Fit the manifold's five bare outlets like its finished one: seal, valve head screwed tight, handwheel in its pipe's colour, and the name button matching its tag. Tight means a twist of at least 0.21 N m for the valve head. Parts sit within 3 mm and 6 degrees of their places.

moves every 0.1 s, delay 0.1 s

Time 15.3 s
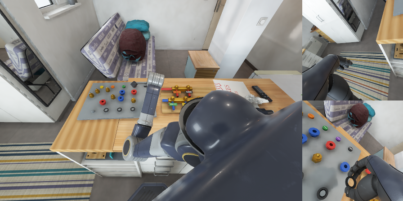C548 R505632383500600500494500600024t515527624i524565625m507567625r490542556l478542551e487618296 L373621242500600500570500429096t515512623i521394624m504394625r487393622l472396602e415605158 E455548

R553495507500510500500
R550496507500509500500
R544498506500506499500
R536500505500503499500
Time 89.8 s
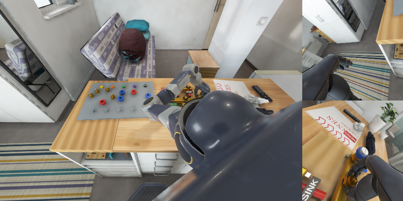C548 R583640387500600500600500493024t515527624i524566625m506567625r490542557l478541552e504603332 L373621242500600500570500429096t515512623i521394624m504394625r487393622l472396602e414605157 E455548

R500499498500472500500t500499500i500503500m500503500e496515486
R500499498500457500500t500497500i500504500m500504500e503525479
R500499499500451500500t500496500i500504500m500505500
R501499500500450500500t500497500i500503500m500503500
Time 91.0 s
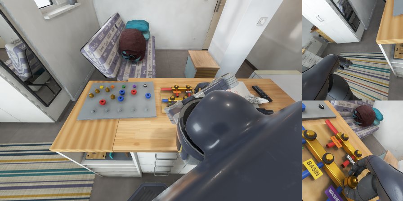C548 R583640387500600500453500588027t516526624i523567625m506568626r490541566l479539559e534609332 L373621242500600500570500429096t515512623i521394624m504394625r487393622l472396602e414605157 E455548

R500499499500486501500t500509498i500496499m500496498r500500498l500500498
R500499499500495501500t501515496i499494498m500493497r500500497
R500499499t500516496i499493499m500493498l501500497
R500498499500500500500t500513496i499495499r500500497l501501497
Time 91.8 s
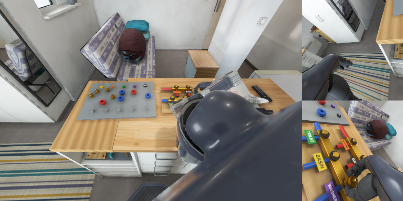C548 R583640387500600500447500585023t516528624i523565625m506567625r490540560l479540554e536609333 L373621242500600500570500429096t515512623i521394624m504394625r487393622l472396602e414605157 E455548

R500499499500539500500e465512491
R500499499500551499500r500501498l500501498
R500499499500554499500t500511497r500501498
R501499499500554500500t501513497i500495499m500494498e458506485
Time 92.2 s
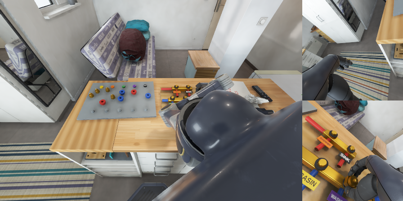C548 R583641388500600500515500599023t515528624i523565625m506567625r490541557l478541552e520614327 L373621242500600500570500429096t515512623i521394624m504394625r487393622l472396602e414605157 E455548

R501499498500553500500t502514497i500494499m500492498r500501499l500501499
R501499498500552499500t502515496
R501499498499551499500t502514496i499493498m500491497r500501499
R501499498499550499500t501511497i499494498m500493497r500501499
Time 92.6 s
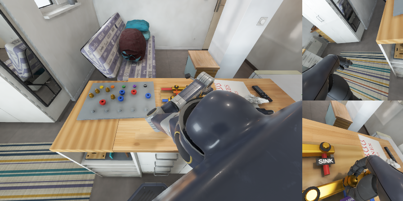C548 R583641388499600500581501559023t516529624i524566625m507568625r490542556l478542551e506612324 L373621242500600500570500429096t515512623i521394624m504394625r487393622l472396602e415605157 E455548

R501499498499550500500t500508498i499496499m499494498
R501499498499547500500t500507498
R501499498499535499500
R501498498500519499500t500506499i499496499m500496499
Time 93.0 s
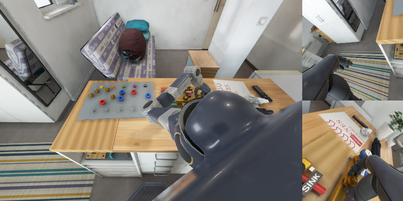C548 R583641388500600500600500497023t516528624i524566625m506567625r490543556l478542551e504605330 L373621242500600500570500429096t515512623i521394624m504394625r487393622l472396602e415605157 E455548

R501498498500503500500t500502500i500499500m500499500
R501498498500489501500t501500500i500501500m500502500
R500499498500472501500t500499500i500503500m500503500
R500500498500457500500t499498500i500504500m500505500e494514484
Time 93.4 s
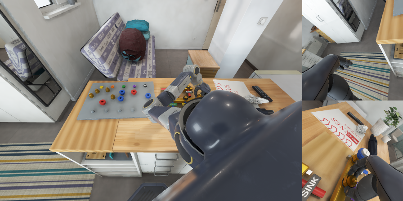C548 R583641387499600500599501512027t517526624i525568625m506568625r490543556l478542551e504607329 L373621242500600500570500429096t515512623i521394624m504394625r487393622l472396602e415605157 E455548

R500499499500451500500t499497500i500503500
R500499499500450500500i500502500
R501500500501449500500t500497500r500498503l500500502
R502500500501448501500r500497503l500500503
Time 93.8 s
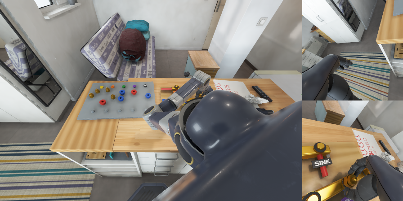C548 R583641387500600499564501577033t516524624i525571625m506572625r490542556l478542551e508613325 L373621242500600500570500429096t515512623i521394624m504394625r487393622l472396602e415605158 E455548

R501500500501447501500t499498500i499500500m501500500r500499506l501498505
R500500500501446501500r500500504l500499503
R500499499501445501500t499505500i499495500m500495500r500500507l501498506e543490517
R501499500501445501500m500495500
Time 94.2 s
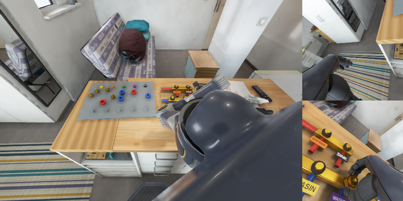C548 R582641387500600499488501599033t515523624i524570625m506571625r490540563l478540557e525612330 L373621242500600500570500429096t515512623i521394624m504394625r487393622l472396602e414605158 E455548

R501499500501454501500t500505500m500495500
R501499498501471501500t500504499m500498499r500500501
Rt501510497i500497499m500496498r500500497l500500498
R500498499500503500500t501516495i499493498m500493497
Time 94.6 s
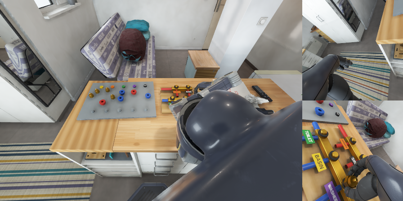C548 R583641387500600500444500583025t516527624i523567625m506567625r490540566l479539559e536608333 L373621242500600500570500429096t515512623i521394624m504394625r487393622l472396602e414605157 E455548

R499498499500521500500r500500497l501500497
R499499499500540500500t500515496i499492498m500492497r500500497l501501497e464511492
R500498499500551500500r500500497
R500498499500554500500r500500497l500500498
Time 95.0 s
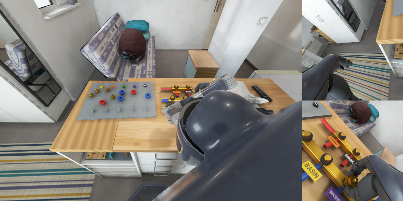C548 R582641388500600499493501600023t514528624i524565625m507567625r490540562l479540556e523612330 L373621242500600500570500429096t515512623i521394624m504394625r487393622l472396602e414605157 E455548

R501498499500555500500t502515496r500500497l500500498e458506485
R501498499500554499500
R501498498500552499500t503513497i499494499m499492498r500501497l500501498
R501498498500551499500t502512497i499495499m499493498l500501498
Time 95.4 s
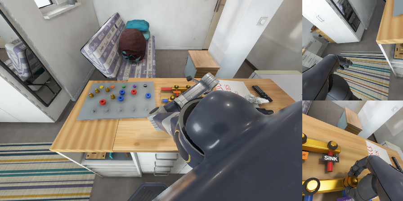C548 R583641387499600500568501573023t515529624i524566625m507568625r490540559l479540553e507613324 L373621242500600500570500429096t515512623i521394624m504394625r487393622l472396602e414605157 E455548

R501499498499550499500t502510498
R501499498499550499500t501508498i499495498m500494498r499501499l500501498
R501499498499548500500t500507498
R501498498500535499500t500506498i499496499m500495498r500501499
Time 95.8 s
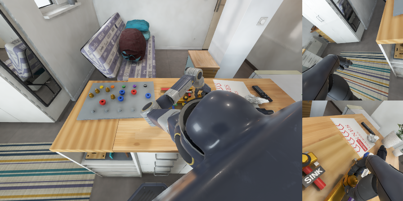C548 R583641388499600500600501507024t516529624i524567625m507568625r490541557l478542551e503606330 L373621242500600500570500429096t515512623i521394624m504394625r487393622l472396602e415605157 E455548

R501498498500519499500t500504499i499497499m500496499
R501498497500503500500t500502500i500499500m500499500
R500498497499489500500t500501500i500501500m500501500r500500501l500500501e496502497
R500499498499472501500t500499500i500503500m500503500
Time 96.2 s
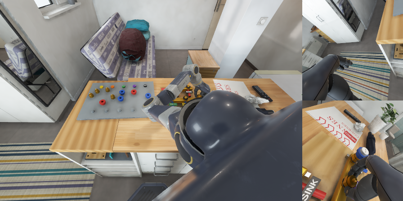C548 R583641387500600500600500499026t517527625i524567625m507568625r490542556l478542551e503604331 L373621242500600500570500429096t515512623i521394624m504394625r487393622l472396602e414605157 E455548

R500499499500457501500t499498500i500504500m500504500
R500499499501450500500t499497500i500503500m500504500
R501499499501450500500t500497500i500502500m500502500r500499500
R501500500501449500500t499497500r500500503l500499501
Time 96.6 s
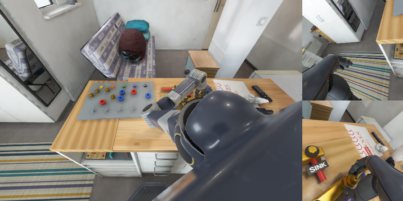C548 R583640387499600499578501563033t516524624i524571625m507572625r490542557l478542552e505611326 L373621242500600500570500429096t515512623i521394624m504394625r487393622l472396602e415605158 E455548

R501500500501448500500r500499504l501497503
R501499500501447500500l500499503
R501500500500446501500r500498504l501498504e540495515
R500500500501445501500t500505500i500496500m500495500r500500505l501500505
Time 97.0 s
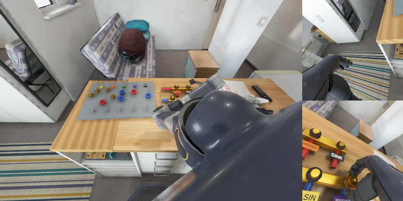C548 R583641388500600499509501600035t515522624i524572625m507572625r490540562l478540555e519612329 L373621242500600500570500429096t515512623i521394624m504394625r487393622l472396602e414605158 E455548

R500499500501444501500
R501499499501454501500i500496500m500495500l500500503
R501498498501471501500t500503499i500499500m499499499l500500501
Rt500509497i499497499m499496498r500500498l500500499
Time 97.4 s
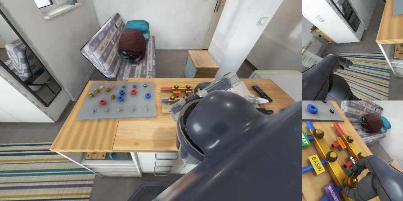C548 R582641387500600500446501584026t516526625i524567625m507567625r490541566l479539560e535608333 L373621242500600500570500429096t515512623i521394624m504394625r487393622l472396602e414605157 E455548

R500499499500503501500t500515496i499494499m499494498r500500497l501500497e496498502
R500499499500521500500t500516496m500493498
R500499500500540500500t500513497r500500497l501500497
R500499500500551500500t501514496i499495498m500493497r500500497e455513486
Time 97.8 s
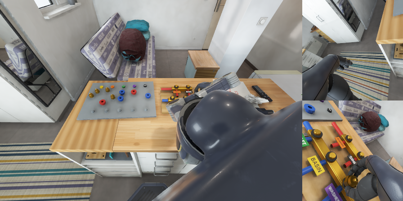C548 R582641388499600499473501596023t515528624i523566625m506567625r491540563l479539556e528610332 L373621242500600500570500429096t515512623i521394624m504394625r487393622l472396602e414605158 E455548

R500499499500554499500t501512497i499496499m500494498l500500498
R501499499500554499500t501513497r499500497l500500498
R501499499500554499500i500495499m500493498l500500498e461500489
R502499498500553499500t502513496m500492497r500501497l500501498
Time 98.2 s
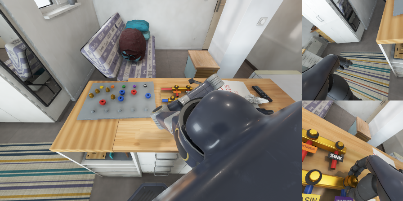C548 R583641388499600499553501585023t515529624i523567625m506568625r490540559l479539554e510613326 L373621242500600500570500429096t515512623i521394624m504394625r487393622l472396602e414605157 E455548

R502499498500551499500t501512496m500493497l500501498
R501499498500550499500t501509498i499496499m500494498r500501498
R501499498500550500500t500508498r499501498l500501499
R501499498499547500500t500511497i499494498m499492497
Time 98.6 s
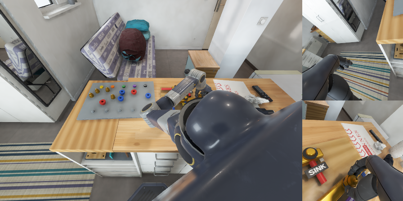C548 R583641388499600501597501525024t516529624i524567625m507568625r490541557l479540552e502606328 L373621242500600500570500429096t515512623i521394624m504394625r487393622l472396602e414605157 E455548

R501499498499535499500r500501499l500501499
R502498497500520499500r500502499
R501498497500509500500t500513496
hold
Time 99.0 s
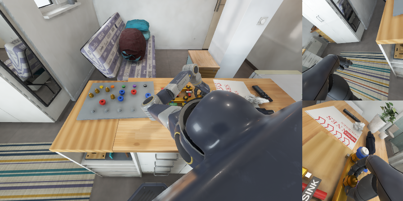C548 R583641388500600500599500489023t516529624i524566625m506567625r490543556l478541551e504602332 L373621242500600500570500429096t515512623i521394624m504394625r487393622l472396602e414605157 E455548

Rt500515496i498493499m500491498
hold
R500499498i499493498m500491497
hold
R500499498
hold
R500499499500500500500
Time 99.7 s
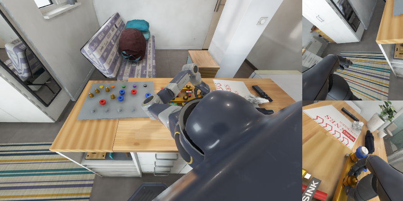C548 R583641388500600500599500489023t516529624i524566625m507567625r490543556l478541551e504602333 L373621242500600500570500429096t515512623i521394624m504394625r487393622l472396602e414605157 E455548

hold
hold
hold
R500499498500499500500
R500499497500494500500t500507498i499497499m500496498
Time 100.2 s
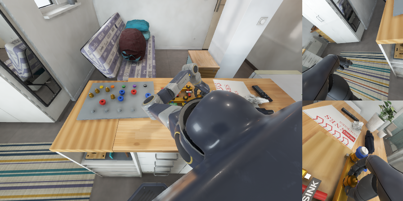C548 R583641388500600500599500489023t516529624i524566625m507567625r490543556l478541551e504602333 L373621242500600500570500429096t515512623i521394624m504394625r487393622l472396602e414605157 E455548

R500498497500486501500t500499500i500501500m500501500
R500499497500471501500t499498500i500501500m500502500
R501499497500457500500t499497500i500502500m500503500
R501499498500452500500t499496500i500503500m500504500
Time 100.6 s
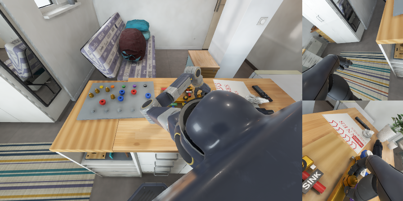C548 R583641387499600499595501530027t516526624i524568625m507569625r490543556l478541551e502607328 L373621242500600500570500429096t515512623i521394624m504394625r487393622l472396602e414605157 E455548

R500499499501452500500t500497500m500503500
R501499499501451500500
R502500499500449500500t500499500r500499501l500500501
R501500500501448501500t500498500r500498504l500499503e534501511
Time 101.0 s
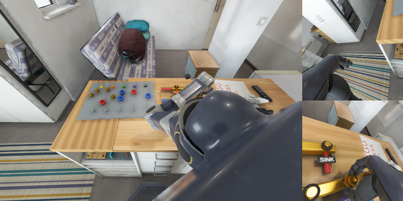C548 R583641387500600499549501587033t516524624i524571625m507572625r490543556l478541551e510612326 L373621242500600500570500429096t515512623i521394624m504394625r487393622l472396602e414605158 E455548

R501500500501446501500
R501499500501445501500t499504500i500496500m500495500r500498509l501498508
R501499499501445501500e547487517
R501499498501453501500m500495500
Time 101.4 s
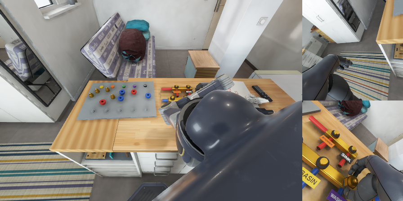C548 R583641388500600499469501595028t515525624i524568625m507569625r490540564l479539558e529609333 L373621242500600500570500429096t515512623i521394624m504394625r487393622l472396602e414605158 E455548

R501499499501469501500t500502500i499500500m499499500
R500499499500487501500t501508498i499497499m499497498r500500498l500500498
R500498499500502501500t501515496i499494498m499494497r500500497
R500499499500516500500t501516495i499493498m500493497l501500497
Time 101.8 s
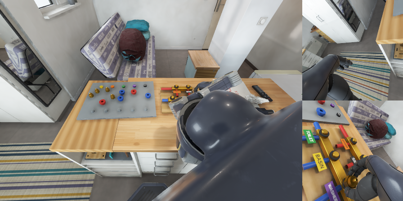C548 R583640388500600500446500584024t516527624i523566624m506567624r490540564l479539558e535607334 L373620242500600500570500429096t515512623i521394624m504394625r487393622l472396602e414605158 E455548

R500499499500530500500t501513497i499495499m500494498r500500497l501501497
R500498499500538500500t501514496i499494499m500493498r500500497e465510491
R500498499500541499500l500500498
R500499499500541499500t501515496i499493499m500492498r500500497l500500498
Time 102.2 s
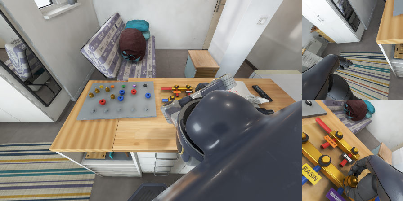C548 R582641388500600499497501600023t515528624i523566625m506567625r490540561l479540555e522611330 L373620242500600500570500429096t515512623i521394624m504394625r487393622l472396602e414604157 E455548

R501499499500541500500t502515496l500500498e466504488
R501498499500536500500
R501499499500525499500t502510498i499496499m500494498r500501498l500501498
R501499498500514499500t501508498
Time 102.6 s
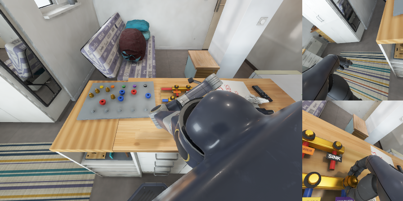C548 R583641388500600500547500588023t515528624i523566625m506567625r490540558l479540553e511612326 L373621242500600500570500429096t515512623i521394624m504394625r487393622l472396602e414605157 E455548

Rt501507498i500497499m500495498r500501498
Rr500501499l500501499
Rt501508498
Rt501511498i499495499m499493498r499502499
Rt500506499i499497499m500496499r500501500
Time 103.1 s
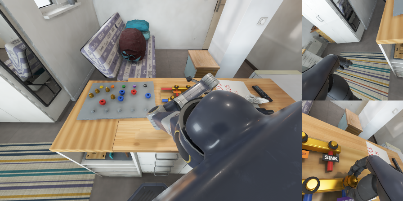C548 R583641387500600500551500586024t516528624i524566625m507567625r490542556l478542551e509613326 L373621242500600500570500429096t515512623i521394624m504394625r487393622l472396602e414605157 E455548

R500498499500499500500t500501500i500499500m500499500r500499500
R500498499500497500500t500498500i500501500m500501500
R500498499500492501500t500497500i500503500m500503500
R500499499500483501500t500509498i499496499m500495498r500499509l501497508
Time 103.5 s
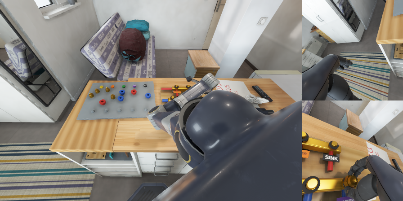C548 R583640388500600500547500588027t516526624i524567625m506568626r490541556l478542551e511613326 L373621242500600500570500429096t515512623i521394624m504394625r487393622l472396602e414605157 E455548

R500500499500469500500t501518496i499491498m500490497r500500506l501498505
R500500499500466500500t501522494i499489497m499488496r500501502l500500502e525496510
R500500499500475501500t501523493i498489497m499487496r500500497l501501498
R500500499500486501500t501524492i498488497m499487495r500500497l501501498
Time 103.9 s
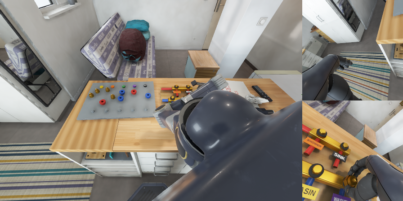C548 R582640388500600500508500600022t516529624i524566625m506567625r490541561l478540555e520612330 L373621242500600500570500429096t515512623i521394624m504394625r487393622l472396602e414605158 E455548

Rt501526491m500486495r500500497l500501498
Rt502527489i498487496m500486494l500500498
R500500500501500500500t502529488i498486495m500485494r499501497l500500498
R500500500501502500500t502531487i498485495m500484493l500501498
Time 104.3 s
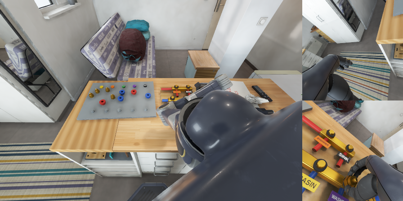C548 R582640388500600500500500600021t516530624i523565625m506567625r490541558l479541553e521611330 L373621242500600500570500429096t515512623i521394624m504394625r487393622l472396602e414605158 E455548

R500500500500507500500
R500500500500520500500r500501499
R500500500500538500500e469503490
R500500500500549500500
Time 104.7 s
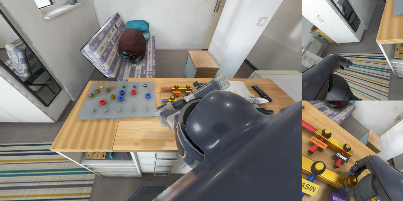C548 R582640388499600500522500598021t515530624i524565625m506567625r490542556l478542551e513612328 L373621243500600500570500429096t515512623i521394624m504394625r487393622l472396602e414605158 E455548

R501500500500549499500
R501500499500545499500
R502500499500541500500
R502500499500537500500
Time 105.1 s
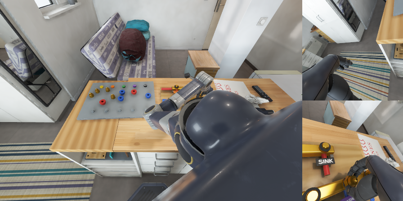C548 R582640388499600500580500560021t514530624i524565625m506567625r490542556l478542551e503609326 L373621242500600500570500429096t515512623i521394624m504394625r487393622l472396602e414605157 E455548

R502499498499532499500
R502499498499528499500
R502500497500524500500t507530487m499482493r500501500e500489509
R502499496500521500500
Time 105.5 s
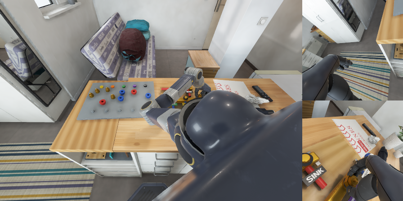C548 R582640388500600500598500518021t511531624i524564625m507569625r490542556l478542551e502605329 L373621242500600500570500429096t515512623i521394624m504394625r487393622l472396602e415605157 E455548

R502499495499519500500t510530487m499481492
R502499495499517500500
R502499495500514500500
R502499494500512500500
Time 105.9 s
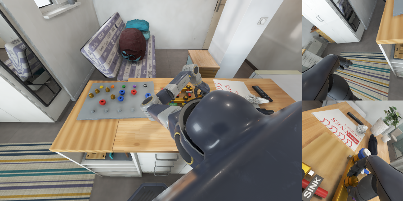C548 R582641388500600500600500493020t511531623i524562625m508569625r490543556l478542551e503602332 L373621242500600500570500429096t515512623i521394624m504394625r487393622l472396602e415605157 E455548

R502499494499510501500t512530487m497480492
R502499494499508501500
hold
R501499493
